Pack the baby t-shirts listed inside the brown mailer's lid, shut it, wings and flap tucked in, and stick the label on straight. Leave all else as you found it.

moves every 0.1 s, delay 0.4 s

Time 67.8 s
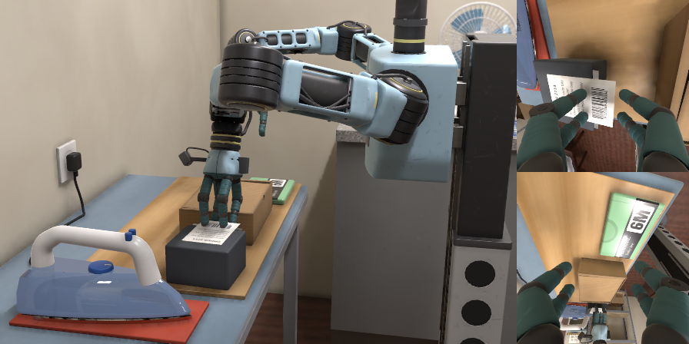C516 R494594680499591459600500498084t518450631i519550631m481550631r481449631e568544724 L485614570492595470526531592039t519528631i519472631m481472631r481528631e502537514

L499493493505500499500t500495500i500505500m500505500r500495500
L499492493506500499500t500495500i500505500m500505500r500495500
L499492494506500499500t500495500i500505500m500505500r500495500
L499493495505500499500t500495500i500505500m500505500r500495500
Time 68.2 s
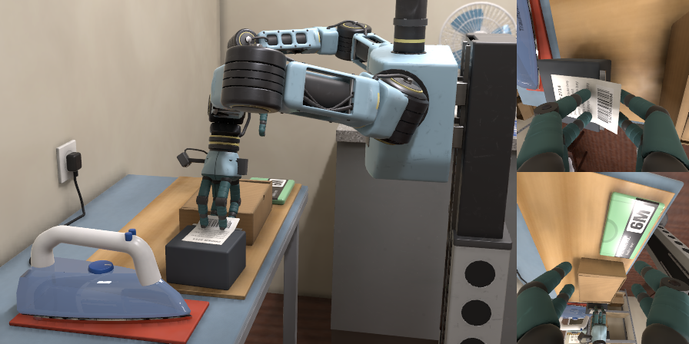C516 R494594680499591459600500498084t518450631i519550631m481550631r481449631e568544724 L485613568492596472526529592027t519522631i519478631m481478631r481522631e504537511

L499494495504500499500t500495500i500505500m500505500r500495500
L500495496504500499500t500495500i500505500m500505500r500495500
L500496496503500499500t500495500i500505500m500505500r500495500
L501496497503500499500t500495500i500505500m500505500r500495500
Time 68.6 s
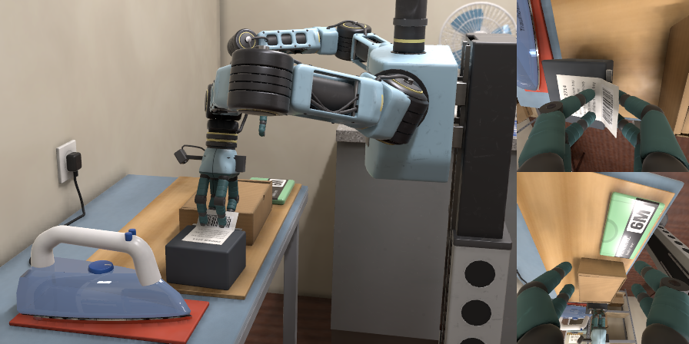C516 R494594679499591459600500498084t518450631i519550631m481550631r481449631e568544724 L484611566493597477526523594016t519516631i519483631m481483631r481517631e507538506

L500496497503500499500t500495500i500505500m500505500r500495500
L500493497503500499500t500495500i500505500m500505500r500495500
L500488495503500499500i500505500m500505500r500495500
L499481491504500499500t500489494i500517491m500517491r500483491
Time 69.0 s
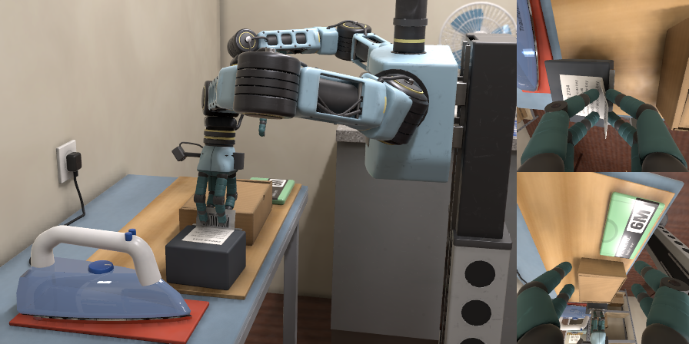C516 R494594679499591459600500498084t518450631i519550631m481550631r481449631e568544724 L484610565495598482527519595003t519509631i519489631m481490631r481510631e508538503

L497475487505500499500t500477485i500533476m500532477r500468477
L496469481506500498500t500469476i500542461m500541462r500459462
L494465476506500498500t500472478
L493463471i500540463r500461464
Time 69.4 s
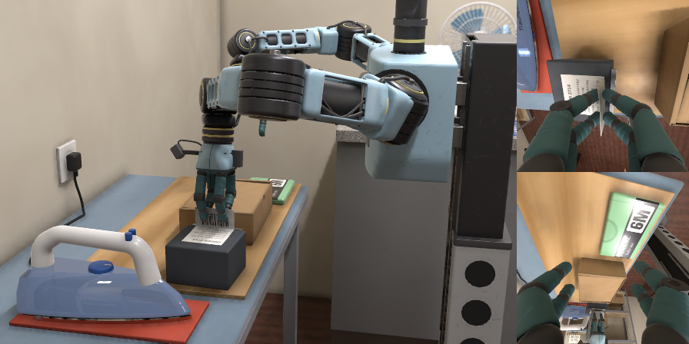C516 R494594680499591459600500498084t518450631i519550631m481550631r481449631e568544724 L484607564496599485527516595000t519506632i519492632m481493632r481507632e511538501

L493463471503500499500t500473480e521497483
L494463484503500499500
L497465502505499499500
L500475527506498499500
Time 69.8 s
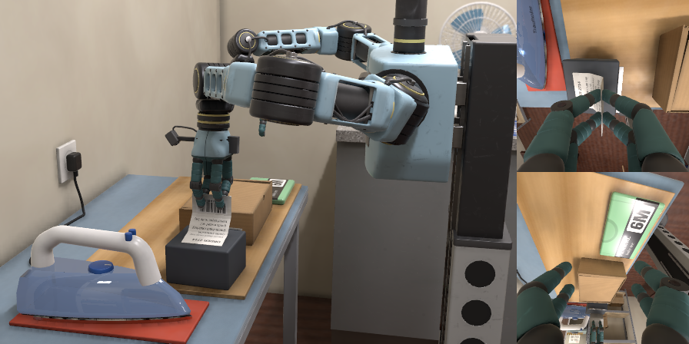C516 R494594679499591459600500498084t518450631i519550631m481550631r481449631e568544724 L482597558498600491527509596000t519504629i519494630m481495630r481505630e517539494

L503487547506497499500
L505497560505497498500
L506502566505497498500
L506504569505497499500e470484545
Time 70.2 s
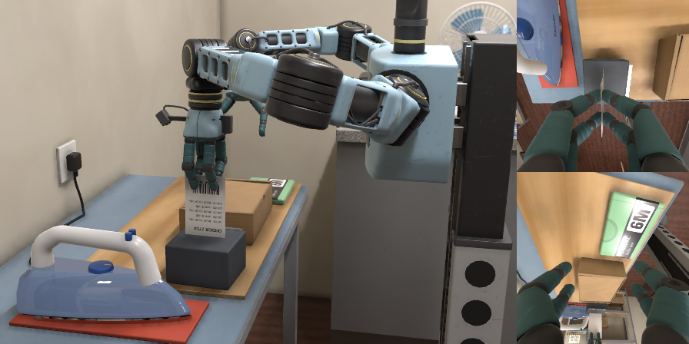C516 R494594679499591459600500498084t518450631i519550631m481550631r481449631e568544724 L480587555499600495527505596000t519504629i519494630m481495630r481505630e520536492

L507505570506497499500e472486548
L507505570506497499500e475487550
L507505566506497499500
L505503549
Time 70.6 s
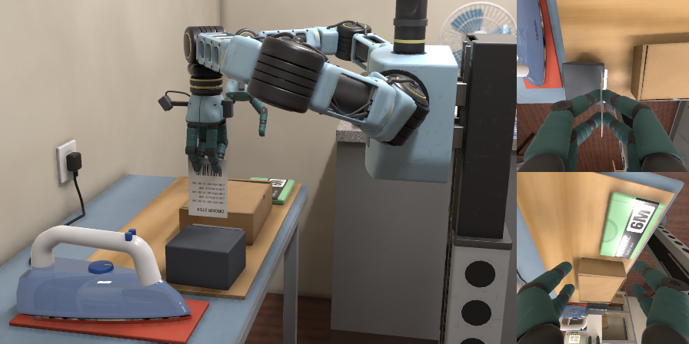C516 R494594680499591459600500498084t518450631i519550631m481550631r481449631e568544724 L481585575501600501523499597000t519504629i519494630m481495630r481505630e511531504

L504502529
L502501511502499500500t500474481
hold
L501500499
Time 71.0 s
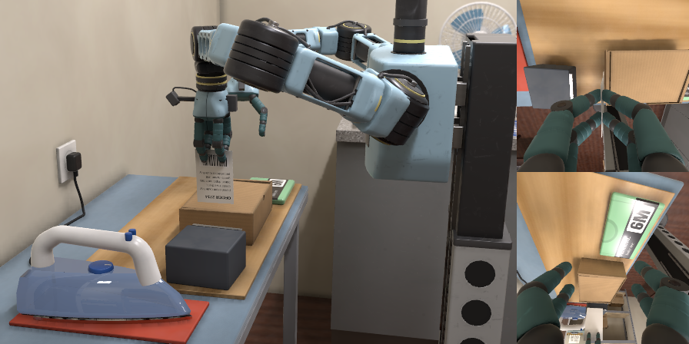C516 R494594680499591459600500498084t518450631i519550631m481550631r481449631e568544724 L483587593502600505521495598000t519504629i519494630m481495630r481505630e504528518

hold
L502501501
L505506507501501501500
L508512514500502501500
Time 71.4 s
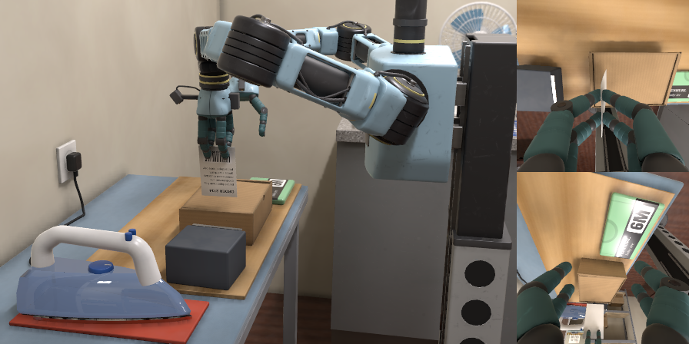C516 R494594680499591459600500498084t518450631i519550631m481550631r481449631e568544724 L483587598502600507520493598000t519504629i519494630m481495630r481505630e503528521

L509515521
L508515527498501501500
L507513529497501501500
L507512530495501501500
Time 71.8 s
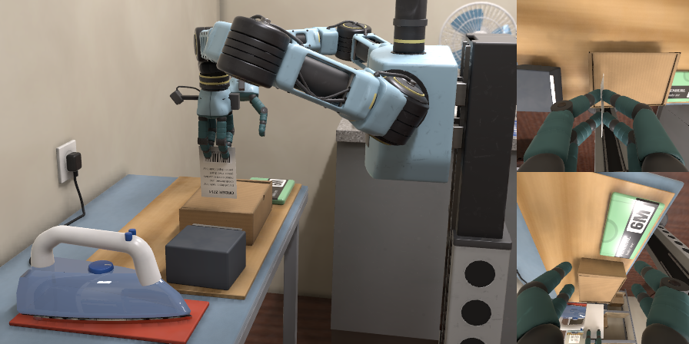C516 R494594680499591459600500498084t518450631i519550631m481550631r481449631e568544724 L484588599502600507520493598000t519504629i519494630m481495630r481505630e502528522

L507513529494500502500t500473481m500540462r500460462
L506515529492500502500i500539464m500539463
L506518529491500502500r500460463
L507521528491500502500m500539464
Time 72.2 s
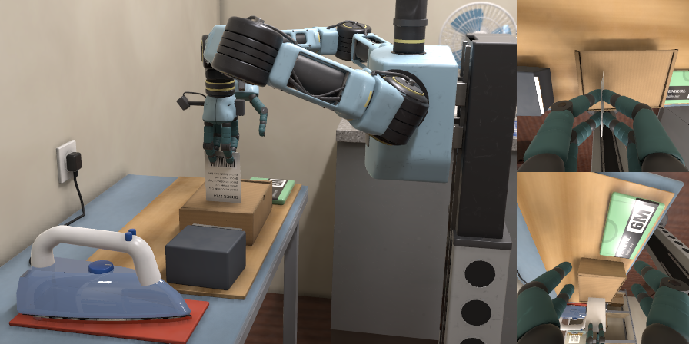C516 R494594680499591459600500498084t518450631i519550631m481550631r481449631e568544724 L486592607501600505521495598000t519505630i519494630m481495630r481506631e500528531

L507522527491500502500
L506521524491500502500
L505521520491500502500
L504520516491500502500
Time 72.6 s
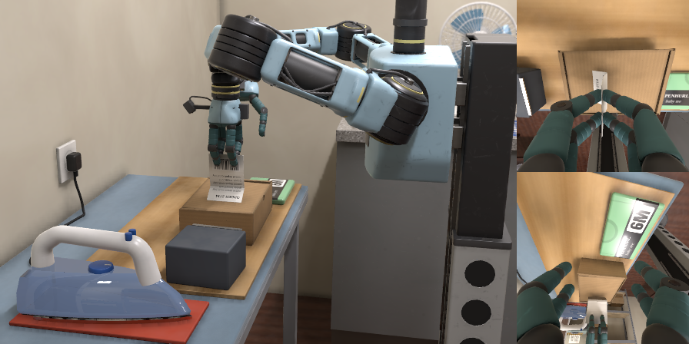C516 R494594680499591459600500498084t518450631i519550631m481550631r481449631e568544724 L488597616499600496522504598000t519504629i519495630m481495630r481505630e498529546

L503520512491500502500
L503518509492500503500
L502513505494500502500
hold
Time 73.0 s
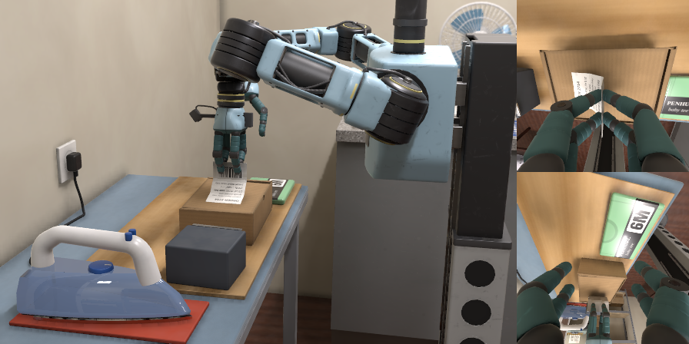C516 R494594680499591459600500498084t518450631i519550631m481550631r481449631e568544724 L489604624498599485521515597000t519504629i519495630m481495630r481505630e499532559

L501503500
hold
hold
hold
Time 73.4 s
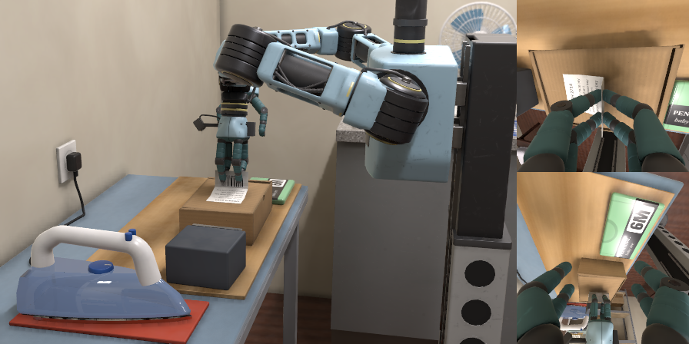C516 R494594680499591459600500498084t518450631i519550631m481550631r481449631e568544724 L490610627496597477521524595000t519504629i519495630m481495630r481505630e500535566

L500502498508498499500t500480488i500532476m500532475r500467475
L500505498516497498500t500493496i500512493m500513493r500487493e492498472
L499508496522497497500t500501500i500499500m500499500r500501500
R501499498 L500509495525498496500t500503500i500497500m500497500r500503500
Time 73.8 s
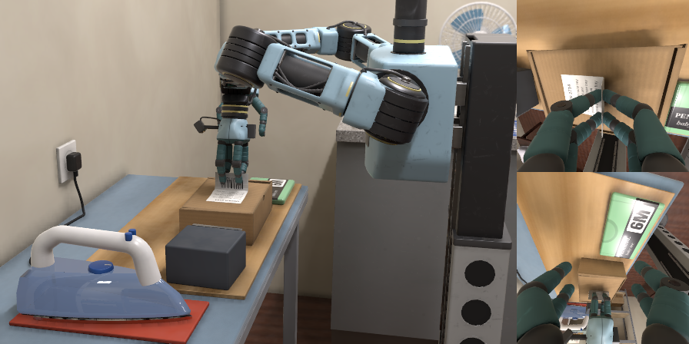C516 R494594680499591459600500498084t518450631i519550631m481550631r481449631e568544724 L490610627495597476521524595000t519504629i519495630m481495630r481505630e500535566

L500511495524499496500t500505500i500495500m500496500r500505500
L499512495521500496500t500510501i500492500m500491500r500510500
L499511496515500496500t500513503i500491501m500490501r500513502
Lt500514504i500495501m500493501r500514503
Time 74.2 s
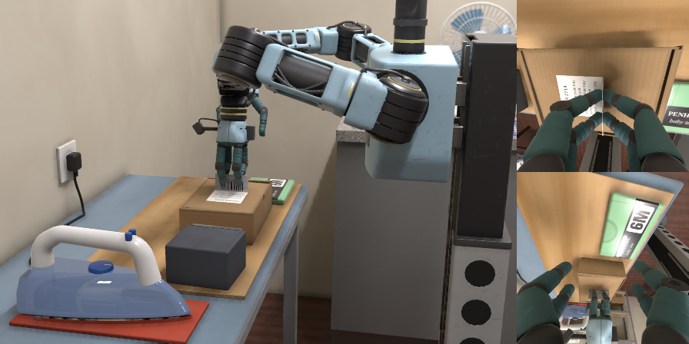C516 R495594680499591459600500498084t518450631i519550631m481550631r481449631e568544724 L490611627498600494519506598000t519505629i519492630m481493630r481506630e497535557

Lt500509503m500498501r500509502
Lt500498499i500504499m500506498r500496499
Lt500486495i500511496m500514495r500481493
Lt500477491i500522490m500526487r500468486
